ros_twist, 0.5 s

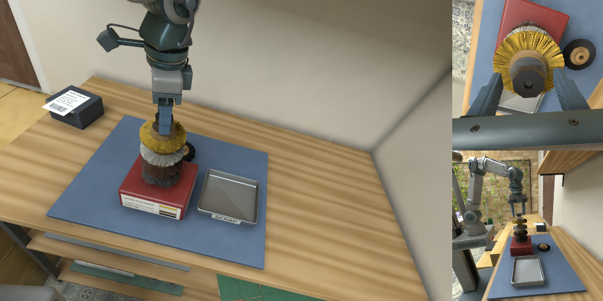R 435 -262 287, 0 0 -100, 98 22 0, 60. Camera 51 -317 605, 70 -16 -70, -1 -98 22

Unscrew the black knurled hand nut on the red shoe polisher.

twist: {linear: {x: 0.001, y: 0.000, z: 0.000}, angular: {x: 0.00, y: 0.00, z: 0.05}}
gripper: {position: 0.000}
